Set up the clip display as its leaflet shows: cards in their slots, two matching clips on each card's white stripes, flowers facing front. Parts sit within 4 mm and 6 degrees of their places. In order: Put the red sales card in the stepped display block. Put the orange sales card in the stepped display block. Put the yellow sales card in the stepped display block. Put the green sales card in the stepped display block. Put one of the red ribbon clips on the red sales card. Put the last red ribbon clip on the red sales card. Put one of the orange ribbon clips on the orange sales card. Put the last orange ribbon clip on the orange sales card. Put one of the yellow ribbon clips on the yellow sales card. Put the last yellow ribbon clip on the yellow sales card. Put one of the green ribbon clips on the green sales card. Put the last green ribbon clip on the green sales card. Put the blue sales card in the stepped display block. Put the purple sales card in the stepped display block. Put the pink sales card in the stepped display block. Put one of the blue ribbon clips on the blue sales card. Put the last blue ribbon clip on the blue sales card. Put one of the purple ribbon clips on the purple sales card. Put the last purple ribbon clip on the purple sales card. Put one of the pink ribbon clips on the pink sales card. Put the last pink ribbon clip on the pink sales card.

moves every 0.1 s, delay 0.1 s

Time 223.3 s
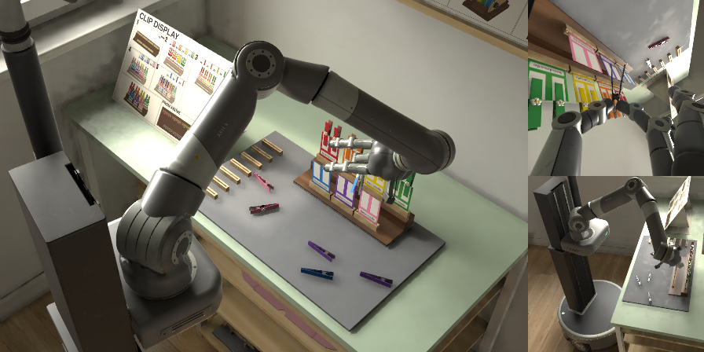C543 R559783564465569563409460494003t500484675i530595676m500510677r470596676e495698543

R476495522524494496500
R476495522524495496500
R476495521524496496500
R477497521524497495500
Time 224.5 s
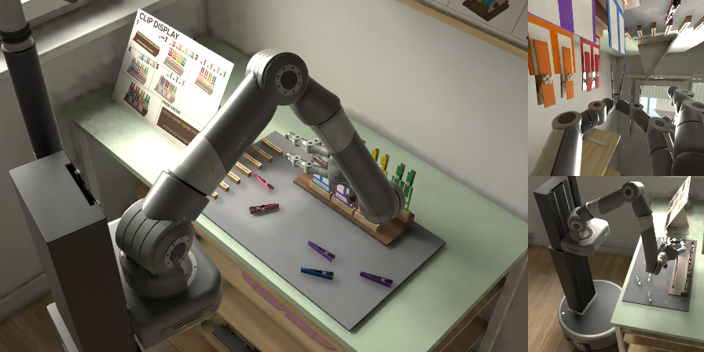C543 R537783586462514591408493463003t500484675i530594676m500510677r470595676e504695533

Ri500500501r500499500
Rt500508497i500501500r500501499
hold
R499502499
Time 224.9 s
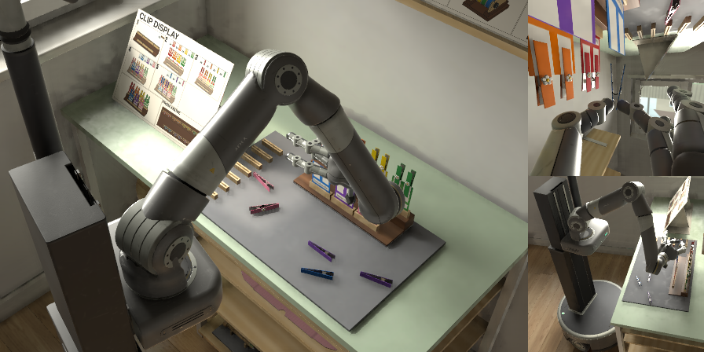C543 R537783586462514591408493463004t500484675i530594677m500511677r470593677e504695533

R499504498
R499508498
R498513499e504510504
R499517500e505514506
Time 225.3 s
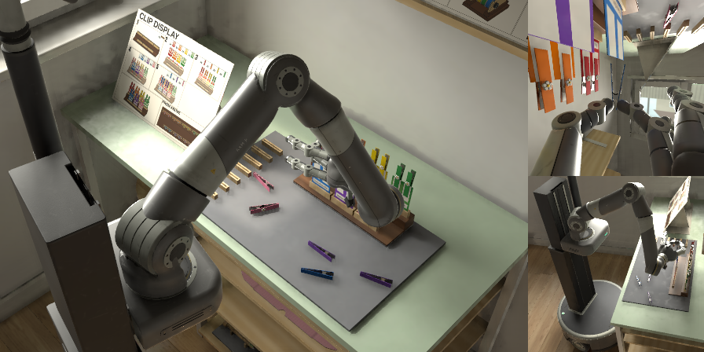C543 R537785585462514591407493463004t500484675i530594677m500511677r470594676e505696533

R501518502
R502517501
R501515501
R501511501
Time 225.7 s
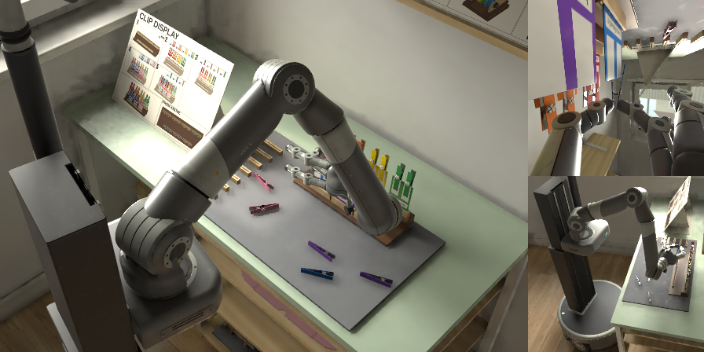C543 R537793585462514591408493462004t500484675i530594677m500511677r470594676e508702535

R500506500
R500503499
hold
R500500500
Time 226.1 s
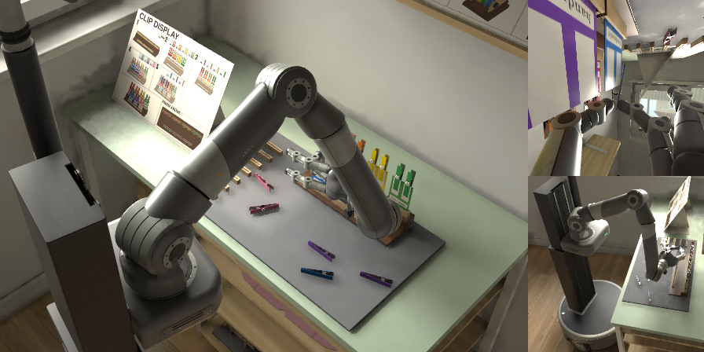C543 R537796586462514591408493463004t500484675i530594677m500511677r470594676e509705535

hold
Rt500506498m500491496
Rt500502499m500497499
Rt500499500m500501500
Rt500498500m500501500
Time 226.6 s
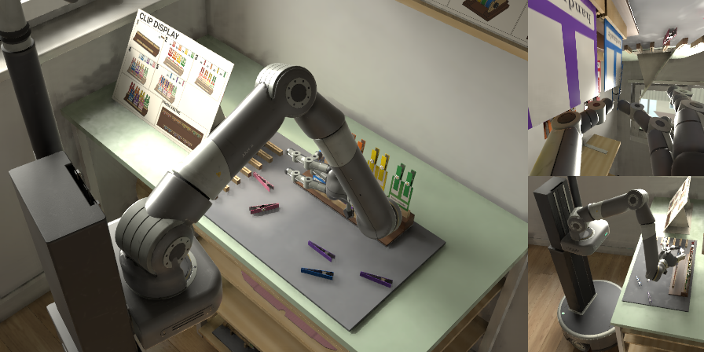C543 R537796586462514591408493463008t500482676i530594677m500513678r470594676e509705535

Rt500498499m500501499
Rt500496500i500504498m500505500r500504498
Rt500495500i500516491m500508500r500517491
Ri500523486m500507501r500520489
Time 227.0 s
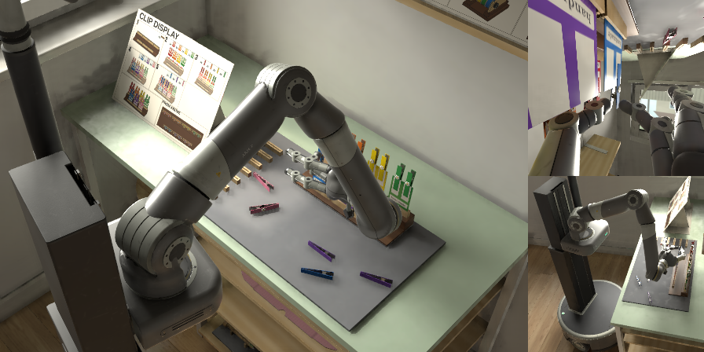C543 R537796586462514591408493463014t500479675i530596676m500516677r470596675e509705535

Rt500497500i500522486r500517490
R500498498i500515489m500502500r500513491
R501496497i500508493r500511492
R502490494500500498500i500504496m500501500r500508493
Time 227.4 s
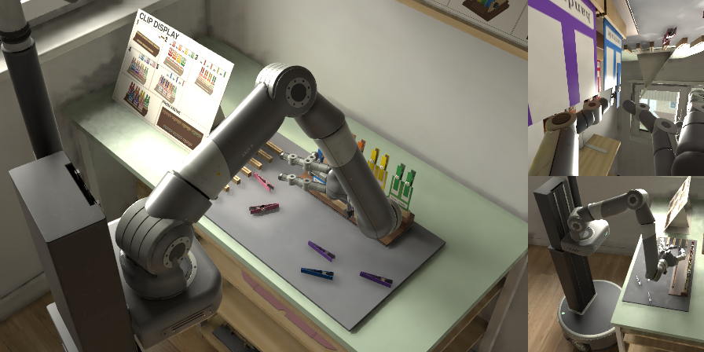C543 R537795585462514591408493463022t500476676i530621660m500522678r470618663e509704535

R503486492501499496500i500503497
R503486489501498489500r500501499
R502489486501496482500
R500494484502493475500r500503497
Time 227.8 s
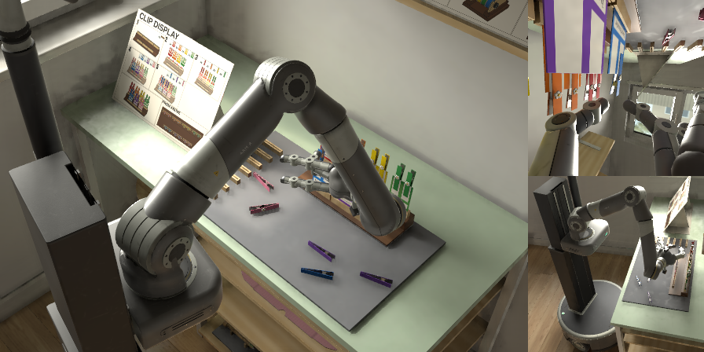C543 R538790581462518591408505461023t500476676i530624657m500522678r470621661e508699532

R500500483503491469500r500504496
R500503481503490467500r500504496
R500503481503489468500e493485493
R500503481502487468500
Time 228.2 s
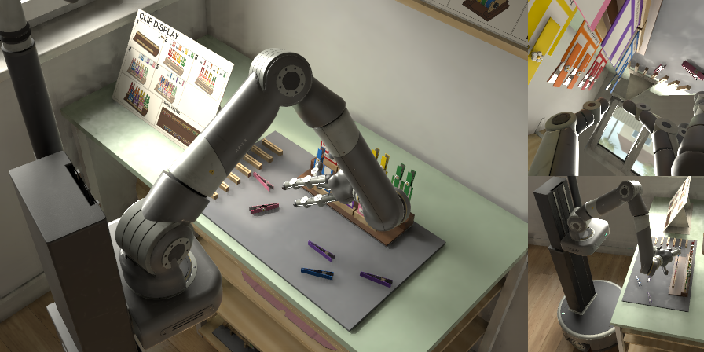C543 R538790573462532587427547451023t500476676i530624657m500522678r470621660e506691528

R500504481502486468500
R500503481502485469500
R500503481502483470500
R500504482502482471500
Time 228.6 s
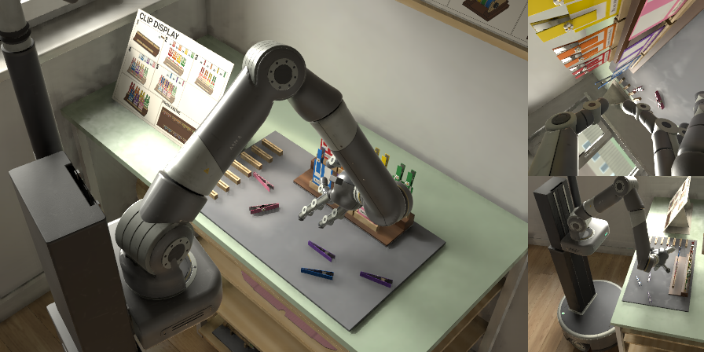C543 R538792564463548580470575441023t500476676i530624657m500522678r470621660e502684524

R500504481502481471500
R500503481501480472500
R500503481501479473500e489488495
R500504482501478473500
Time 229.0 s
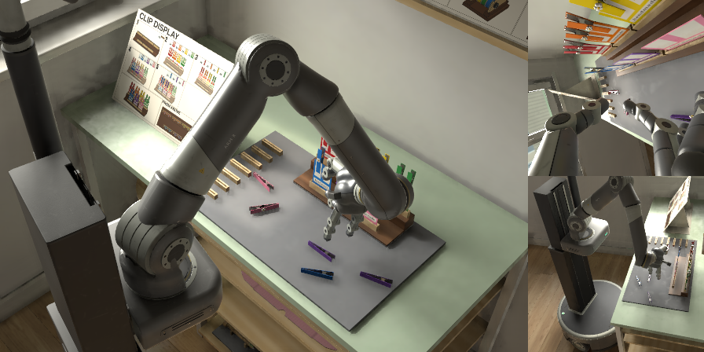C543 R538794556465561571522579443023t500476676i530624657m500522678r470621660e499678519

R500504482501477474500
R500504481501476476500
R500504482500475476500
R500504482500474477500
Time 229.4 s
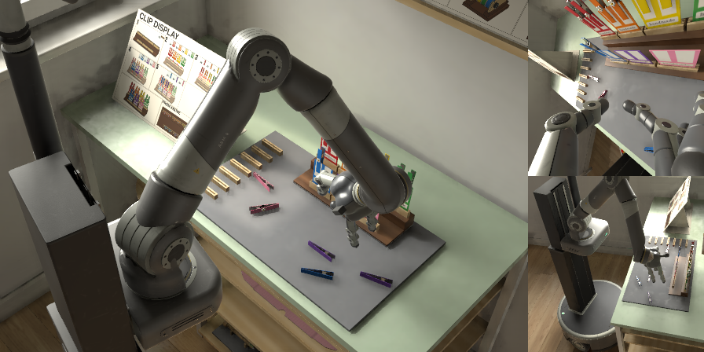C543 R538797547468573560569561461023t500476676i530624657m500522678r470621660e495673516

R499503482499473478500
R500504482499472479500
R499504482499471481500
R500506481498471482500
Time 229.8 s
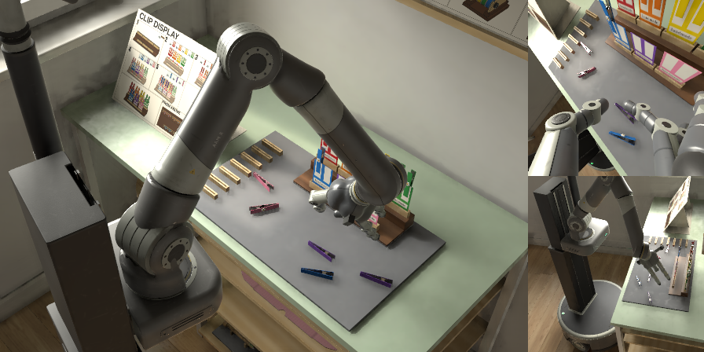C543 R538798539472584547594533497023t500476676i530624657m500522678r470621660e491668512

R500508482498470483500e493495498
R499512482498469484500e496497500
R499515482497469485500e498498500
R500516482497469486500e500499500
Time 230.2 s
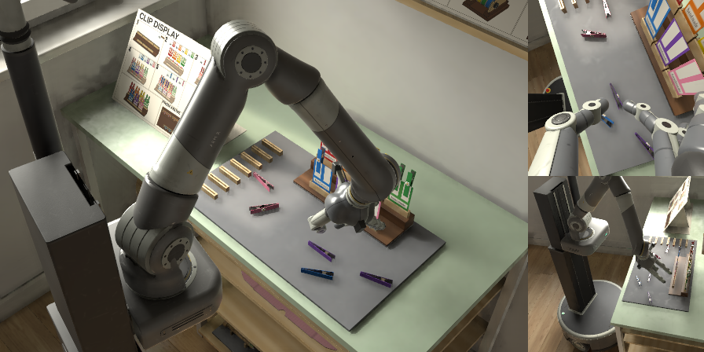C543 R538803531476591533591509541023t500476676i530624657m500522678r470621660e489666510

R500517482497468487500e500501500
R500518482496468488500e501502501
R499518482496468490500e502502502
R500516483495469491500
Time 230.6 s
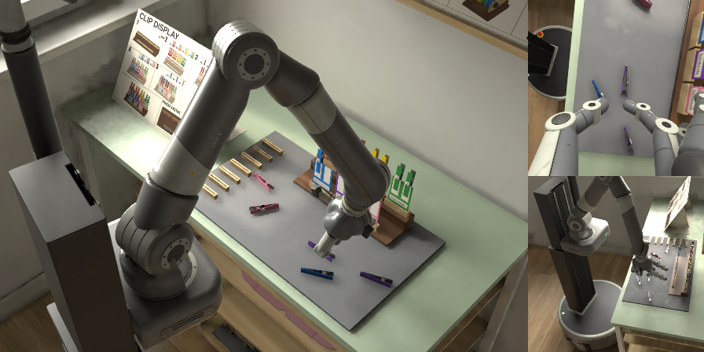C543 R538811522482597518561497579023t500476676i530624657m500522678r470621660e490666510

R500515485495472493500
R499511489496480495500
R499506493498488497500
R500503497499494499500
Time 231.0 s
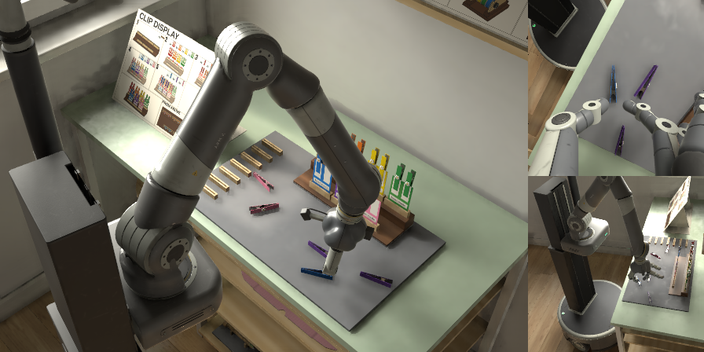C543 R538817516486599506528498596023t500476676i530624657m500522678r470621660e491667511

R500501498499498499500
hold
R500500500500500500500
R500500500
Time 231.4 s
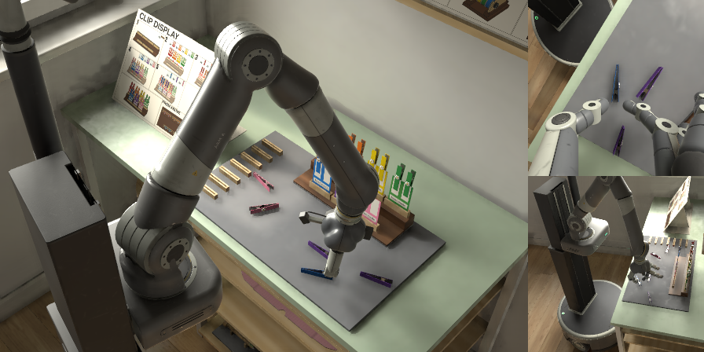C543 R538817515487599505524498597023t500476676i530624657m500522678r470621660e491667511

hold
R500500500
R500503500
R500507500500501500500
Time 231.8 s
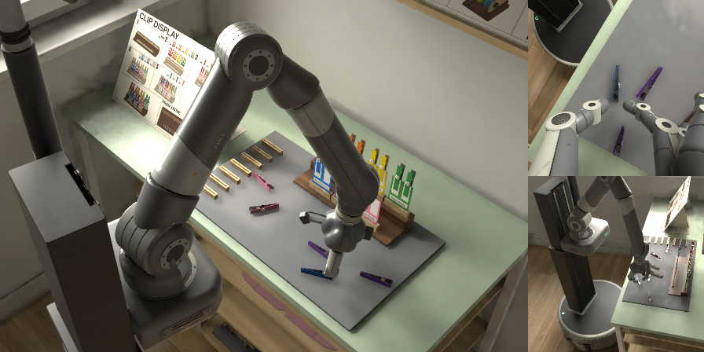C543 R538817515487599505524498597023t500476676i530624657m500522678r470621660e491667511

R500511500
R500514500500501500500
R500514500
R500512500
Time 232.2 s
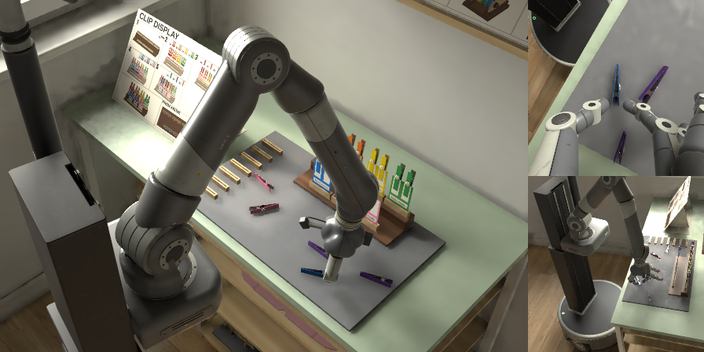C543 R538823515487599505525498597023t500476676i530624657m500522678r470621660e494670512

R500508499
R500504500
hold
hold
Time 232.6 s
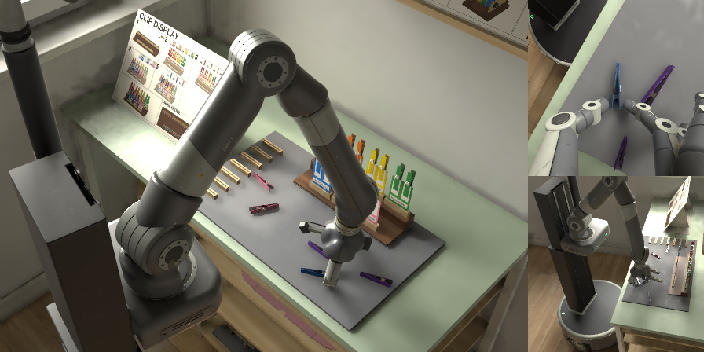C543 R538826515487599505525498597023t500476675i530624657m500522678r470621660e497672513

R500501500
hold
Rt500499501
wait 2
Rt500504500m500495500r500504497
Rt500505500
Rm500495500
Rt500505500m500495500
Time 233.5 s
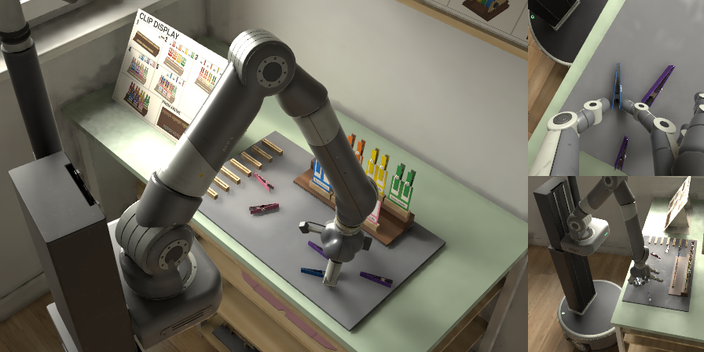C543 R538826515487599505525499597018t500477676i530624657m500518678r470624658e497672513

Rt500506500m500495500
Rm500495500
Rt500507499m500495500
Rt500506498m500495498r500499500
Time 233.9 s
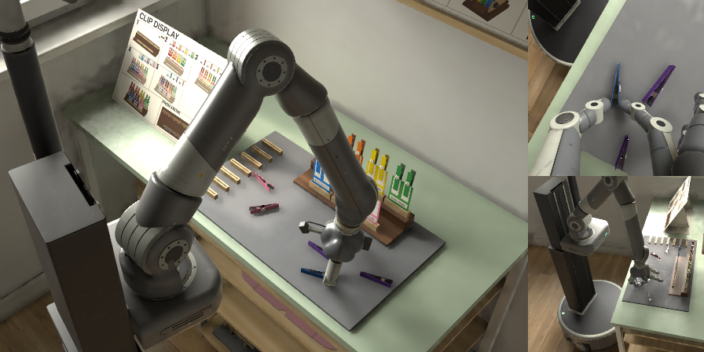C543 R538825515487599505525499597012t500479677i530624657m500514678r470625657e497672513

R500500502t500513494i500496504m500483492r500495504
R500497502t500520491i500493506m500473485r500493506
R500490501501502500500t500521490i500493506m500470484r500492506
R500484502501505501500t500517493i500492506m500477488r500492506
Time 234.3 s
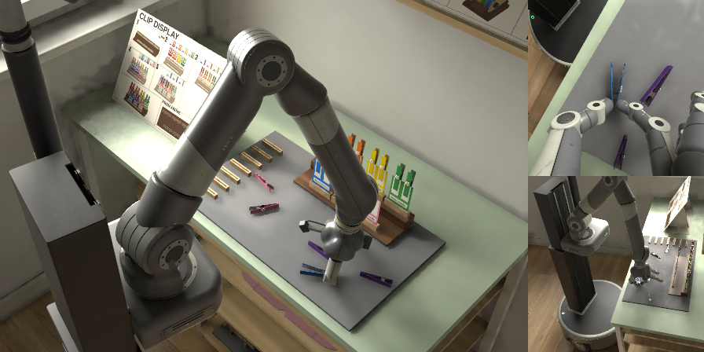C543 R538824516487599505526498597003t500483675i530620661m500509676r470619661e496672513

R500482505502511502500t500511496i500492506m500485493r500492506
R501482510503519504500t500507498i500492506m500490496r500492505e492494499
R502484514504527507500t500509497i500492505m500488495r500492505e495497502
R502486517504532509500t500511496i500492505m500485493r500492505
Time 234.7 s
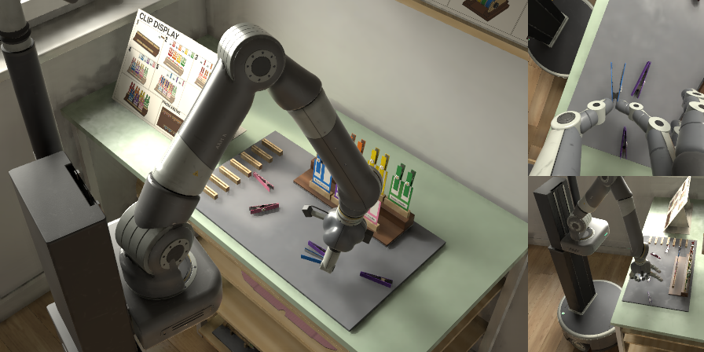C543 R538817519485598512547497588004t500483675i530611668m500510677r470609668e492668511

R502487517504533511500t500513494i500492505m500481491r500492505
R501487517504532512500t500515493i500492505m500478489r500492504
R502487517504532512500t500517492m500476487r500492504
R502487517503532514500t500518491i500497501m500473485r500494503
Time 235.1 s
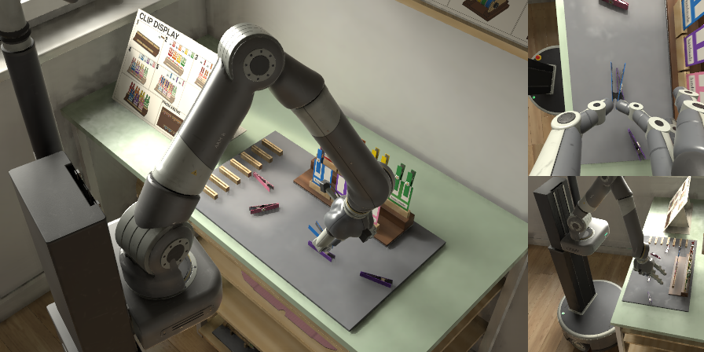C543 R539811527479594527584504555003t500484675i530601674m500510677r470599674e492668512

R502487517503531515500t500518492i500499500
R502487517502531516500i500499500
R501487517502530518500i500497501e503505506
R501487518502529519500
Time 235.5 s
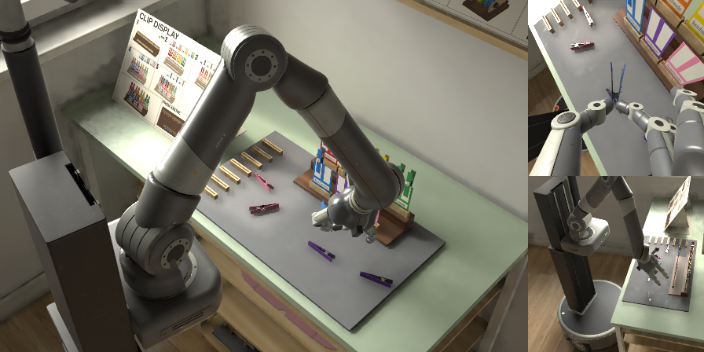C543 R540804535474587541596524510002t500484675i530598675m500510676r470595676e493669512

R502488518501528519500i500497501
R501487517501528520500
R501487517501527522500
R502487518500526523500
